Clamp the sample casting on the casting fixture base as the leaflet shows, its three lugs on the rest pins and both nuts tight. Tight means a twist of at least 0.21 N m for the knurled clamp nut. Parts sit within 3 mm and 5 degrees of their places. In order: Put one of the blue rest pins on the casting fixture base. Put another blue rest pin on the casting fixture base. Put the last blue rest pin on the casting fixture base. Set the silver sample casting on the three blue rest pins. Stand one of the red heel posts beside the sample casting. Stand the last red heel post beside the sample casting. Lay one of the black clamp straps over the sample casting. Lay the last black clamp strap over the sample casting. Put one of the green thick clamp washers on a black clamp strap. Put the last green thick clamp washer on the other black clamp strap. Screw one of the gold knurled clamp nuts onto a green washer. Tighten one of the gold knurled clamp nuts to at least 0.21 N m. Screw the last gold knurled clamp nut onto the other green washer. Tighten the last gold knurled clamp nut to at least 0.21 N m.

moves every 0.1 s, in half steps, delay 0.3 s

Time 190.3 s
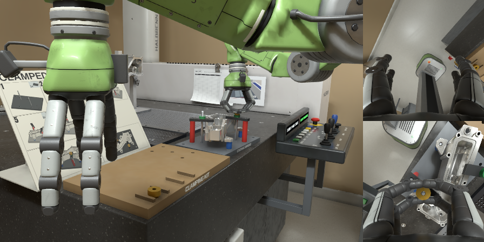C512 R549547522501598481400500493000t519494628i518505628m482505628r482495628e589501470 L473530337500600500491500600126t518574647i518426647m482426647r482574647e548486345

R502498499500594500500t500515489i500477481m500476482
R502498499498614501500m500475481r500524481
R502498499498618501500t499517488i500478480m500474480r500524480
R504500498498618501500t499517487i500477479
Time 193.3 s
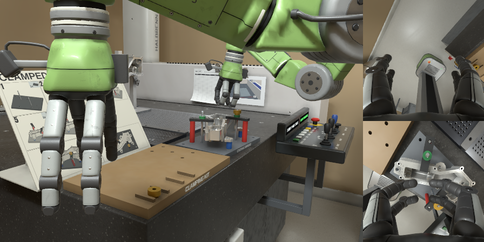C512 R533538509484599503485495599021t519482631i518518630m482518630r482482630e591512459 L473530336500600500491500600126t518574647i518426647m482426647r482574647e548486345

R426498425507434495500
R429498422507434497500
R435500415507434497500
R442500412505436496500
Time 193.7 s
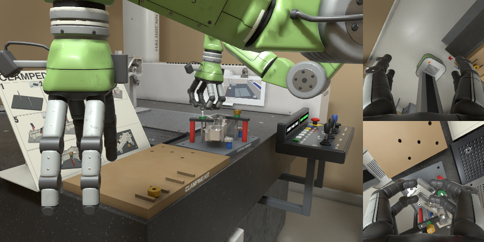C512 R515538493488599502441491580021t519482631i518518630m482518630r482482630e583510455 L473530337500600500491500600126t518574647i518426647m482426647r482574647e548486345

R447498408505438496500
R452498405505440496500
R460498404503440497500
R468498401503436497500
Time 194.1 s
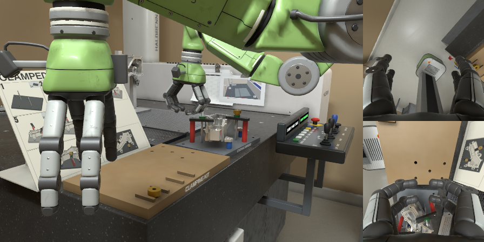C512 R501538474491600502409491541021t519482631i518518630m482518630r482482630e575508451 L473530336500600500491500600126t518574647i518426647m482426647r482574647e548486345

R475500397502434495500
R480498395500434496500
R485498395501434497500
R489498396501434497500
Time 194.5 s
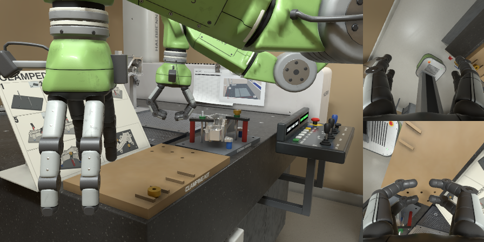C512 R492538452494600502400494493021t519482631i518518630m482518630r482482630e568505443 L473530336500600500491500600126t518574647i518426647m482426647r482574647e548486345

R491498395500438496500
R493500394500444496500
R492506397498450496500
R492514401497456499500
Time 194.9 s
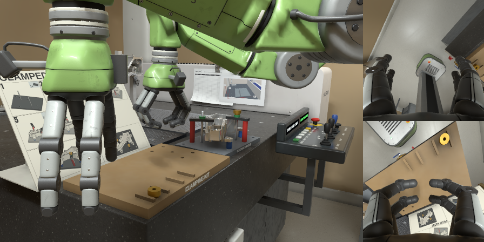C512 R488538428497600501416498445021t519482631i518518630m482518630r482482630e564502435 L473530336500600500491500600126t518574647i518426647m482426647r482574647e548486345

R495534419497468499500
R499564448497480499500
R500574476498490501500
R502568495
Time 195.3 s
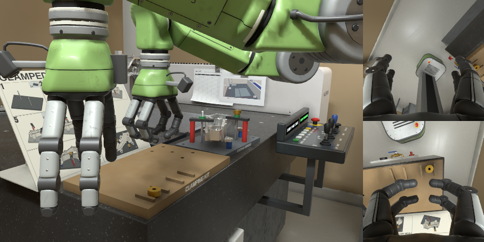C512 R486541405500600501442500419021t519482631i518518630m482518630r482482630e559498425 L473530336500600500491500600126t518574647i518426647m482426647r482574647e548486345

R503552503
R503536503
R502520504
hold
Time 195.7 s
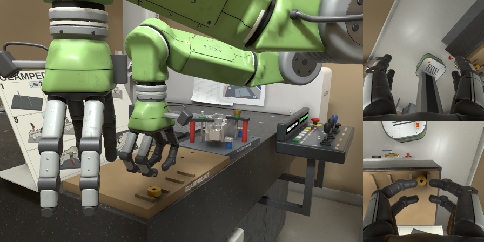C512 R486556400501600501448501415021t519482631i518518630m482518630r482482630e559499422 L473530336500600500491500600126t518574647i518426647m482426647r482574647e548486345

R503502503
hold
hold
hold
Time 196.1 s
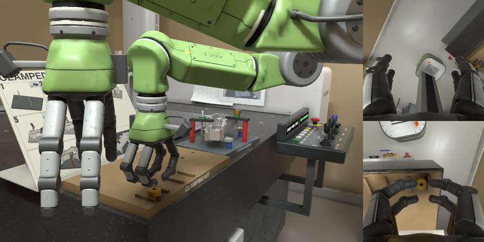C512 R486560400500600500447500415021t519482631i518518630m482518630r482482630e560500422 L473530336500600500491500600126t518574647i518426647m482426647r482574647e548486345

hold
hold
R503498503
hold
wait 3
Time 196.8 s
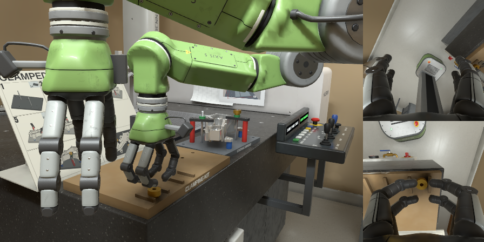C512 R486560400500600500447500415021t519482631i518518630m482518630r482482630e560500422 L473530336500600500491500600126t518574647i518426647m482426647r482574647e548486345

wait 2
R505506502
R509514505
R509522505
R503524503t500502500i500497500m500497500r500503500
R501520502t500504500i500495500m500495500r500505500
R503512501
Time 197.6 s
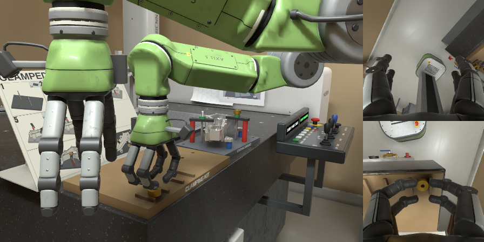C512 R487562401500600500447500415021t519482631i518518630m482518630r482482630e561500423 L473530336500600500491500600126t518574647i518426647m482426647r482574647e548486345

R504506500t500504500i500495500m500495500r500505500
R503502501t500503500i500495500m500495500r500505500
R503500501t500503500i500495500m500495500r500505500
Rt500504500i500495500m500495500r500505500
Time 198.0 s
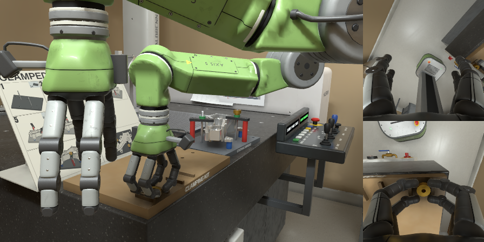C512 R487567401500600500447500415014t519485631i518514630m482514630r482485630e561501423 L473530336500600500491500600126t518574647i518426647m482426647r482574647e548486345

Rt500504500i500495500m500495500r500505500
Rt500504500i500501500m500495500r500499500
Rt500504500
Rt500505499
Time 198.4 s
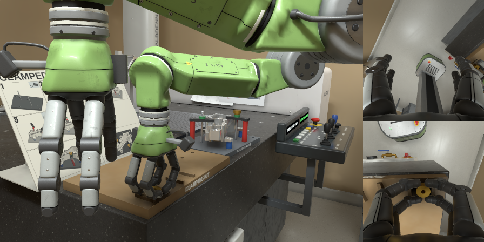C512 R487567401500600500447500415005t519489631i518509631m482509631r482490631e561501423 L473530336500600500491500600126t518574647i518426647m482426647r482574647e548486345

Rt500501498i500495498m500497498r500505498
Rt500503496i500490495m500493495r500510495
Rt500506495i500486492m500488492r500514492
R503492501m500488492
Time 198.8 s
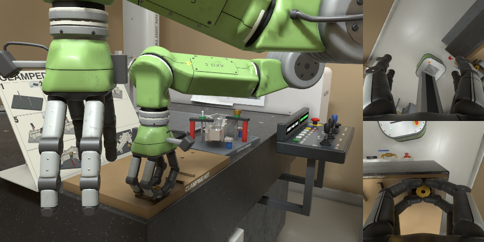C512 R487567401500600500447500415001t519493631i518510631m482506631r482489631e561501423 L473530336500600500491500600126t518574647i518426647m482426647r482574647e548486345

R504484505500498500500i500488493r500512493
R510474528500484500500i500489494
R518466556500468500500t499506496
R524466581500448500500
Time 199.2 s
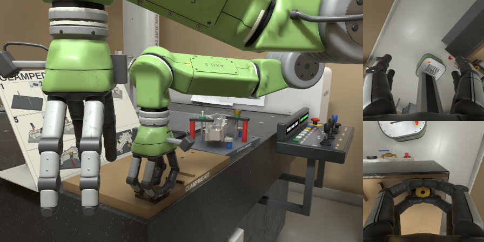C512 R487567401500600500447500415000t519494629i518506629m482504630r482493630e561501423 L473530336500600500491500600126t518574647i518426647m482426647r482574647e548486345

R529472596500432500500
R531474600502420499500
R530476598502414499500m500488493
R527476593502410499500
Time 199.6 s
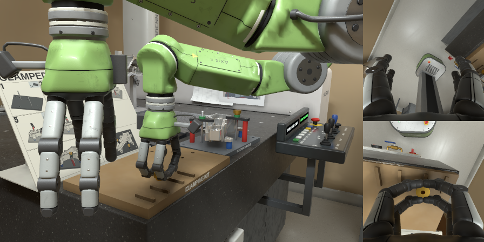C512 R490561412500600500468500405000t518494629i518505629m482504630r482493630e566504428 L473530336500600500491500600126t518574647i518426647m482426647r482574647e548486345

R528478590502410499500
R529478592502410499500
R528476595502410499500
R529474596502410499500
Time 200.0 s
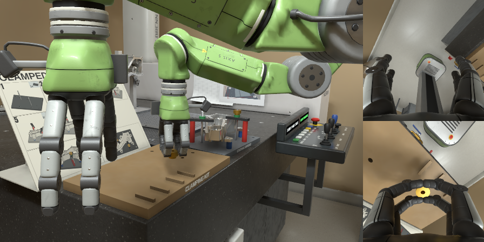C512 R496555433499600499531500405000t518494629i518505629m482504630r482493630e572507436 L473530336500600500491500600126t518574647i518426647m482426647r482574647e548486345

R530476598502410499500
R530476598502410499500
R529476596502410499500
R529476592502410499500
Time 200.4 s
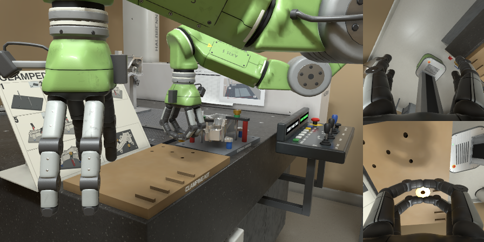C512 R502550454499600499584500446000t518494629i518505629m482504630r482493630e576507443 L473530336500600500491500600126t518574647i518426647m482426647r482574647e548486345

R528476590502412499500
R528476590502410499500
R529476592502410499500
R528476595503414501500
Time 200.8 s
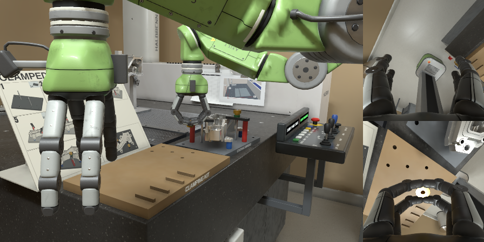C512 R508546475500600499599500512000t518494629i518505629m482504630r482493630e578503449 L473530336500600500491500600126t518574647i518426647m482426647r482574647e548486345

R529476596501422502500
R526480585500438500500
R523488568502454499500
R516498546503470501500
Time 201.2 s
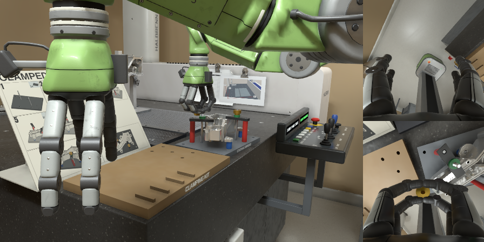C512 R513541495500600500570500571000t518494629i518505629m482504630r482493630e578497457 L473530336500600500491500600126t518574647i518426647m482426647r482574647e548486345

R509506525502484499500
R505504511502492499500
R503502501
hold
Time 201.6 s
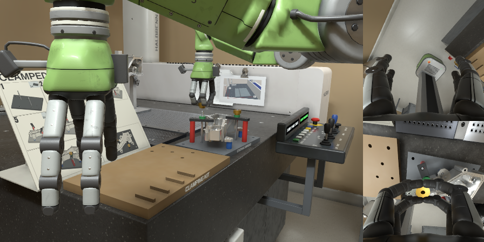C512 R518538511500600499540501592000t518494629i518505629m482504630r482493630e577492464 L473530337500600500491500600126t518574647i518426647m482426647r482574647e548486345

hold
hold
hold
hold
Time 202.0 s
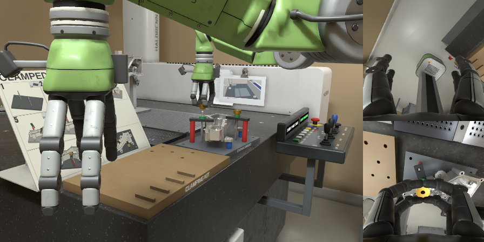C512 R518539513500600500536500593000t518494629i518505629m482504630r482493630e577492465 L473530336500600500491500600126t518574647i518426647m482426647r482574647e548486345

R501498497
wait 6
R502500499
R502504499
R502506499
R502508499
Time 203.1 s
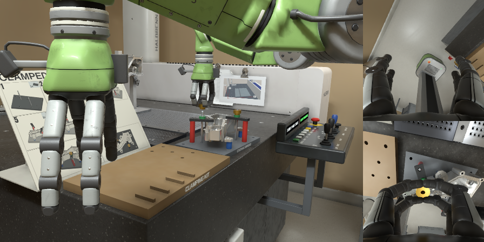C512 R518539512500600500537500593000t518494629i518505629m482504630r482493630e577492465 L473530337500600500491500600126t518574647i518426647m482426647r482574647e548486345

R502508499
R502508499
R502510499
R502508499
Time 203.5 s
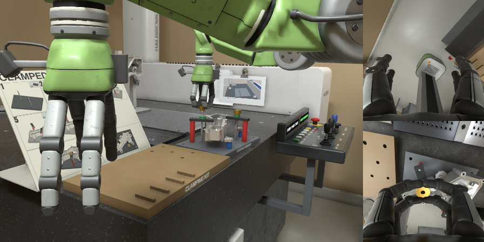C512 R518541512500600500537500593000t518494629i518505629m482504630r482493630e577493465 L473530336500600500491500600126t518574647i518426647m482426647r482574647e548486345

R502508499
R502508499
R502506499
hold
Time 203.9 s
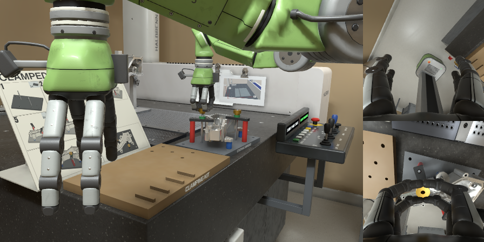C512 R518543512500600500536500593000t518494629i518505629m482504630r482493630e577494464 L473530337500600500491500600126t518574647i518426647m482426647r482574647e548486345

hold
hold
R501502497498550501500e498496501
R501502497499600503500
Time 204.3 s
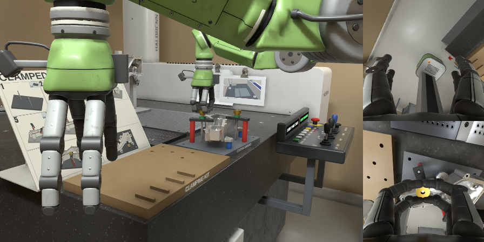C512 R518544513500600500537500593000t518494629i518505629m482504630r482493630e577494464 L473530336500600500491500600126t518574647i518426647m482426647r482574647e548486345

R501502497501616502500
R499502498500618500500
R499502498500618500500
R499502498500618500500
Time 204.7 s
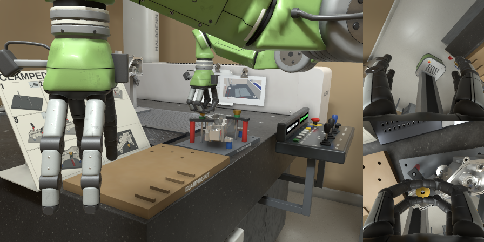C512 R518545512500600500575500566000t518494630i518505629m482505630r482493630e577494464 L473530337500600500491500600126t518574647i518426647m482426647r482574647e548486345

R499502498500618500500
R500502500500620500500
R500502500500618500500
R500502500500618500500
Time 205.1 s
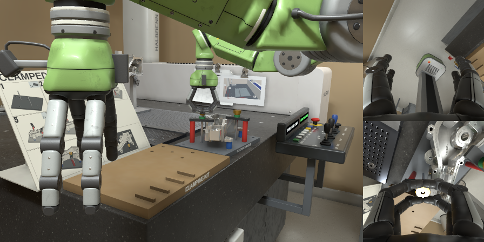C512 R518545512500600500598500483000t518494629i518505629m482505630r482493630e577497465 L473530336500600500491500600126t518574647i518426647m482426647r482574647e548486345

R500502500500620500500
R500504500500618500500
R500504500500618500500
R500504500499618498500
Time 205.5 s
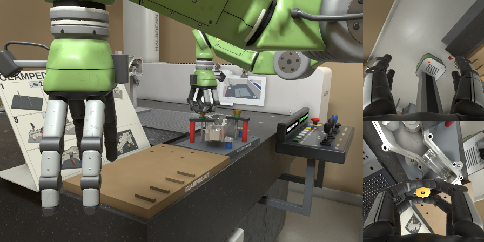C512 R518545512499600500548500412000t518494629i518505629m482505630r482493630e577499465 L473530336500600500491500600126t518574647i518426647m482426647r482574647e548486345

R501504502497620499500
R503504501498620501500
R503504501500618500500
R503504501499618498500
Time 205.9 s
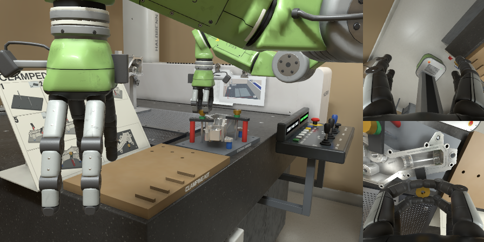C512 R518545512500600500461500408000t518494629i518505629m482505630r482493630e576501465 L473530336500600500491500600126t518574647i518426647m482426647r482574647e548486345

R502504499499620498500
R504504498500618500500
R504504498498618501500
R504504498498620501500
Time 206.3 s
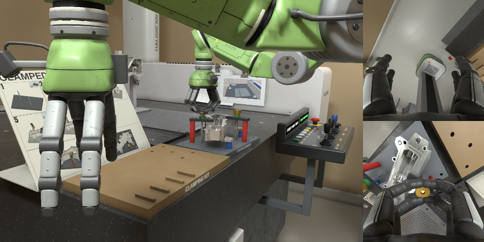C512 R518545512500600500404500473000t518494629i518505629m482505630r482493630e576502465 L473530336500600500491500600126t518574647i518426647m482426647r482574647e548486345

R504504498498618501500
R504506498500618500500
R503506497499620498500t500503498i500494497m500493496r500508496
R503506497498602501500t500496500i500503500m500503499r500499499
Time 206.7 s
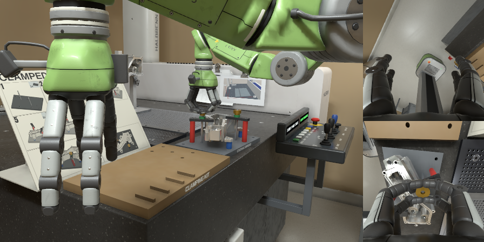C512 R518545512500600500419499558000t518494629i518505629m482505630r482493630e576503466 L473530337500600500491500600126t518574647i518426647m482426647r482574647e548486345

R503506497498518501500t500491502i500510501m500510501r500492501
R501504497500432500500t500491502i500511502m500511502r500491502
R501502497500392500500t500492502i500511502m500512502r500491502
R502500499500382500500t500497500i500505501m500506501
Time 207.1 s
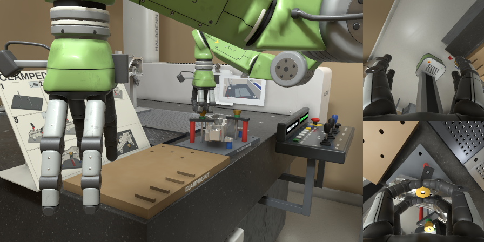C512 R518545512500600500479500598000t518492629i518506629m482506629r482493629e576504466 L473530337500600500491500600126t518574647i518426647m482426647r482574647e548486345

R504498498500382500500t500500499i500501500m500501500r500499500
R504498498500384500500t500501500i500499500
R502498499500382500500t500501500
R502498499500382500500i500499500m500499500
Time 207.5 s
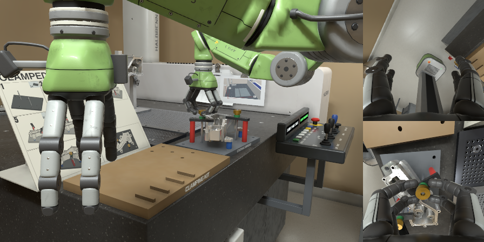C512 R518546512500600500415500553018t518483631i518517631m482517631r482483631e576504465 L473530336500600500491500600126t518574647i518426647m482426647r482574647e548486345

R502500499500384500500
R502498499500384500500
R502498499500382500500
R502500499500382500500
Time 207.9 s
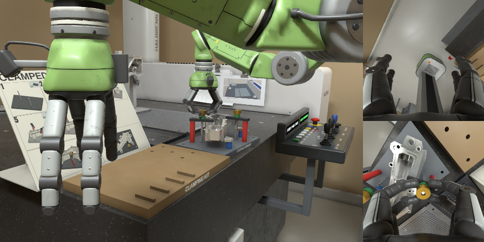C512 R518546512500600500406500467016t518484631i518516631m482516631r482484631e576503465 L473530336500600500491500600126t518574647i518426647m482426647r482574647e548486345

R502498499500382500500
R504498498500384500500
R502498499501384502500
R502500499501382502500
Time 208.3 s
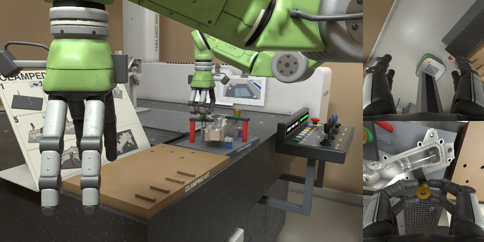C512 R518546512500600500468500405016t518484631i518516631m482516631r482484631e576501465 L473530336500600500491500600126t518574647i518426647m482426647r482574647e548486345

R502498499500382500500
R504498498500384500500
R502498499501384502500
R503500501501382502500
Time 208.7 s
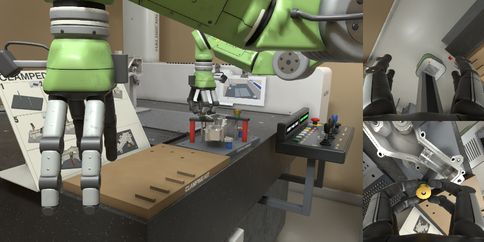C512 R518546512500600500554500416016t518484631i518516631m482516631r482484631e577499465 L473530336500600500491500600126t518574647i518426647m482426647r482574647e548486345

R502500499500382500500
R502498499502384499500t500502500i500497500m500497500r500503500
R504498498501384502500t500505500i500495500m500495500r500505500
R502498499501382502500i500495500m500495500r500505500
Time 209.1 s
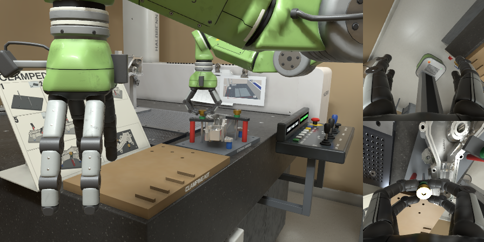C512 R518546512500600499599500490016t518484631i518516631m482516631r482484631e577497465 L473530336500600500491500600126t518574647i518426647m482426647r482574647e548486345

R502500499500382500500t500504500i500495500m500495500r500505500
R502498499500392500500t500503500i500495500m500495500r500505500
R502498499500432500500t500503500i500495500m500498500r500505500
R502498499500484500500t500504500i500494500m500501500r500499500
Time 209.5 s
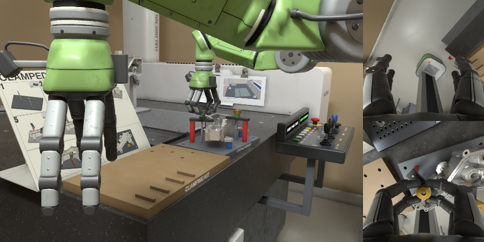C512 R518546512500600500562500579006t518489631i518511631m482511631r482489631e577494464 L473530336500600500491500600126t518574647i518426647m482426647r482574647e548486345

R502498499500546500500t500504500i500499500
R502500499500596500500t500502499i500498498m500499499r500501499
R502500499500616500500t500502498i500494496m500493497r500507497
R504500498500618500500t500504496i500490494m500488494r500512495
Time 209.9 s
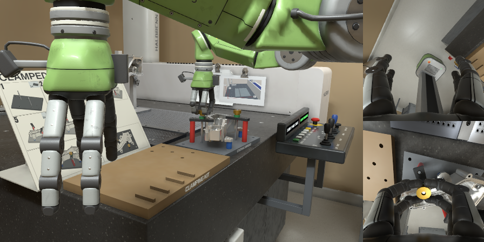C512 R518546512500600500542500591000t518492631i518508632m482509631r482491631e577493464 L473530337500600500491500600126t518574647i518426647m482426647r482574647e548486345

R504498498500616500500t500507495i500487492m500486492r500513493
R502498499500616500500r500512493
R502498499500616500500t500507495m500489493
R502496499500618500500t500506496i500490493m500488493
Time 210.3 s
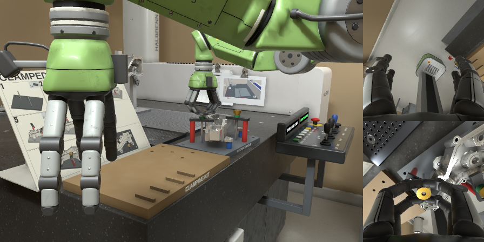C512 R518546512500600500596500527000t519493630i518505630m482506630r482495630e577495464 L473530337500600500491500600126t518574647i518426647m482426647r482574647e548486345

R502496499500618500500
R502498499502618499500
R502498499502616499500t500507496i500489493r500512493
R502496499500616500500
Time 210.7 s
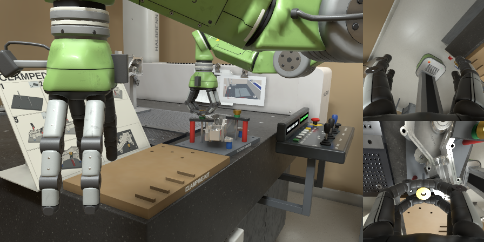C512 R518546512500600499574500433000t519494629i518504629m482506630r482495630e577498465 L473530337500600500491500600126t518574647i518426647m482426647r482574647e548486345

R502498499498618501500
R502498499500618500500m500487493
R502498499500616500500
R501498497500618500500
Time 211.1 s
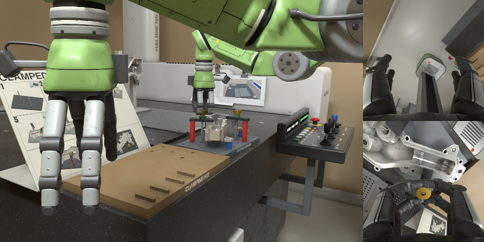C512 R518546512500600500505500400000t519495630i518503630m482506630r482495630e577500465 L473530337500600500491500600126t518574647i518426647m482426647r482574647e548486345

R502498499500618500500r500513492
R502498499500616500500t500507495
R502498499498618501500i500488492
R502498499498618501500
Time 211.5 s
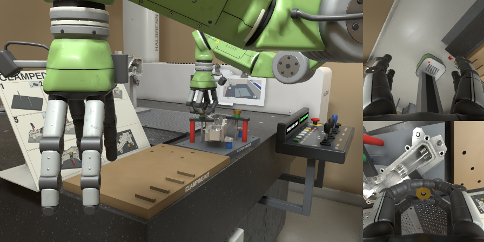C512 R518546512500600500425500434000t519495630i518503630m482506631r482495630e576502465 L473530336500600500491500600126t518574647i518426647m482426647r482574647e548486345

R502498499500616500500
R502498499500618500500
R502498499500618500500m500488492
R502498499500618500500
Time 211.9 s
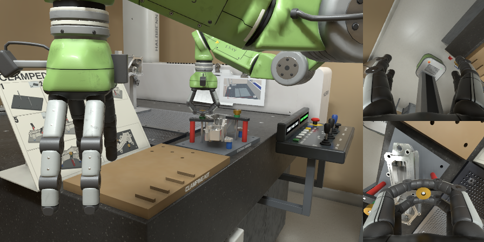C512 R518546512500600500402500518000t519495630i518503630m482505630r482496630e576503465 L473530337500600500491500600126t518574647i518426647m482426647r482574647e548486345

R502498499500616500500t500503497i500494495m500493495r500506495
R502498499500610500500t500496500i500504499m500503499r500497499
R502498499501568502500t500491500i500511500m500510500r500490500
R501496497501524502500t500490501i500513501m500511501r500488501
